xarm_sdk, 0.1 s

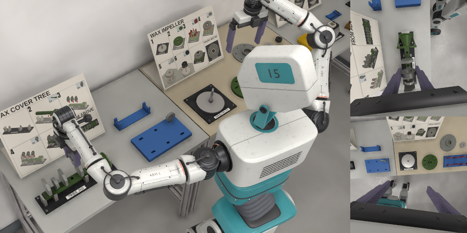R 435 -147 467, 0 0 -100, 0 -100 0, 128. L 373 618 195, 0 -1 -100, -96 -28 0, 47. Base. Camera -619 803 1631, 54 -34 -77, -46 -89 7
right.set_servo_cartesian([435.3, -146.8, 466.5, -180.0, 0.0, 0.0])
right.set_gripper_position(850)
left.set_servo_cartesian([373.1, 618.4, 194.5, 179.9, -0.7, -73.5])
left.set_gripper_position(311)
base.move(0.0, 0.0, 0.0)

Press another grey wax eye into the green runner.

right.set_servo_cartesian([435.4, -146.8, 466.5, -180.0, 0.0, 0.0])
left.set_servo_cartesian([373.2, 635.4, 168.5, 180.3, 0.3, -77.0])
left.set_gripper_position(245)
base.move(-0.3, 0.0, 0.0)
